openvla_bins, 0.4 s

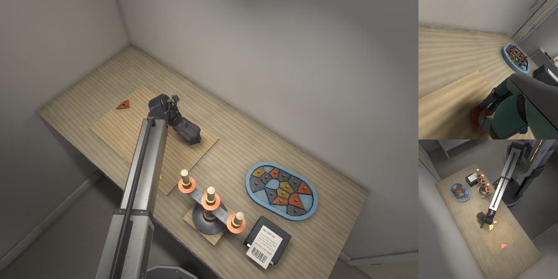R -74 -6 1078, -1 48 87, 92 34 -18, 9, tips 16 37 121, 24 63 123, 7 59 123, -8 30 73, -18 31 66. Base. Camera 971, 1 -49 -87

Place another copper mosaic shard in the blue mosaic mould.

131 108 97 128 126 123 15 128 128 128 128 128 128 128 128 128 128 128 128 128 128 127 128 128 128
